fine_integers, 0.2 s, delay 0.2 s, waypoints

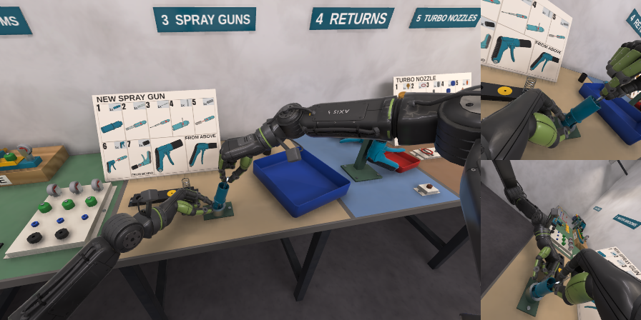R 537 -69 916, 10 29 -95, 6 95 29, 0, tips 15 38 124, 16 55 125, 7 45 63, -10 43 56, -22 41 51. L 533 -9 824, 1 -89 -45, -100 0 -1, 4, tips 15 -33 124, 16 -60 126, 7 -43 75, -10 -40 66, -21 -39 60. Base. Head -11 35. Camera 109 -17 1283, 80 -16 -58, -20 -98 0
53660,-6919,91577,1135,30165,4479,0,1543,3792,12436,1618,5503,12534,676,4546,6267,-1004,4319,5556,-2180,4135,5095,53307,-865,82408,15411,-15527,9656,360,1503,-3329,12448,1572,-6030,12566,663,-4349,7478,-969,-4040,6630,-2148,-3891,5972,0,0,0,-1993,6196

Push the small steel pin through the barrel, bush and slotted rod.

53659,-6917,91589,1136,30163,4490,35,1598,4597,12198,1764,4632,12225,673,4456,6305,-1018,4350,5536,-2138,4133,5094,53358,-1113,82131,15468,-15620,9639,349,1510,-3342,12446,1497,-6095,12545,654,-4361,7415,-972,-4053,6571,-2122,-3893,6024,-6,-34,0,-1985,6200
